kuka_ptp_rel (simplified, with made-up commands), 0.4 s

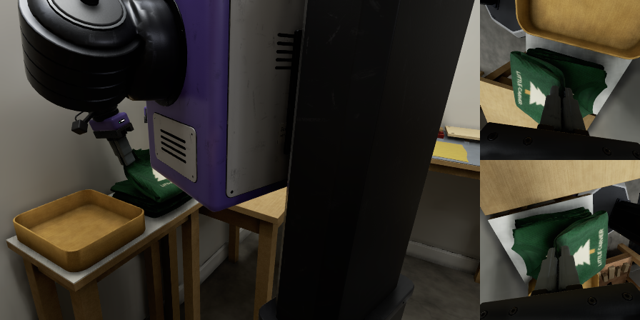R joints 106 7 48 66 -17 -83 -48, 540 -44 873, -24 10 -97, -92 -35 19, 7. L joints 135 -14 6 97 -158 49 86, 491 83 872, -8 -28 -95, 92 35 -19, 7. Torso joints 733. Base. Camera -268 323 1149, 72 -60 -34, -63 -78 4

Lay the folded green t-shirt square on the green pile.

R: PTP_REL {A1 -4.09, A2 -2.57, A3 -0.12, A4 -6.38, A5 -0.11, A6 -0.01, A7 -2.28}
R: GRIP(5.8)
L: PTP_REL {A1 -4.44, A2 -0.62, A3 -1.96, A4 -3.89, A5 1.07, A6 -0.46, A7 -1.21}
L: GRIP(5.7)
